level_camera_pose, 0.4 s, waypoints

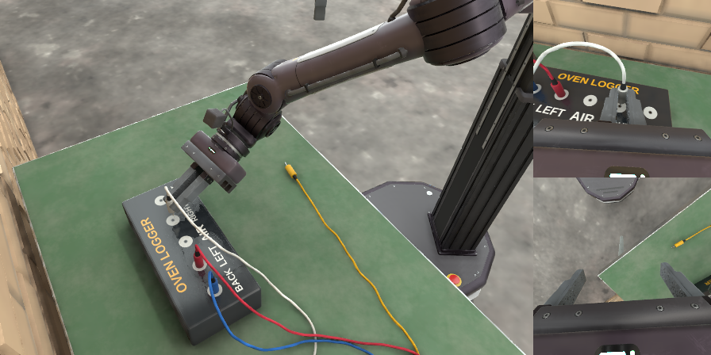R 103 396 844, 0 100 0, -4 0 -100, 110. L -158 576 473, -69 42 -59, -65 0 76, 11. Camera 683, 0 74 68, 100 0 0
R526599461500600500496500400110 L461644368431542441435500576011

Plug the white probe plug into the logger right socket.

L460645367431543441435500576000
